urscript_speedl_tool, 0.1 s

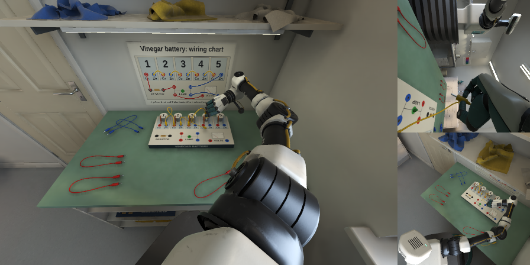R 35 431 544, -84 55 -2, -21 -36 -91, 1, tips 18 34 107, 18 56 108, 7 45 62, -10 43 56, -22 42 51. Base. Head -50 45. Camera 1484, 1 72 70, 100 -1 0

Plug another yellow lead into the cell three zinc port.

speedl(in_tool([0.041, -0.064, 0.124, 0.21, -0.44, -0.35]), a=5)
rq_move(255)
set_thumb([0.000, 0.000, 0.000])
set_index([0.000, 0.000, 0.000])
set_middle([0.000, 0.000, 0.000])
set_ring([0.000, 0.000, 0.000])
set_little([0.000, 0.000, 0.000])
set_base([0.000, 0.000, 0.00])
set_head([0.00, 0.00])
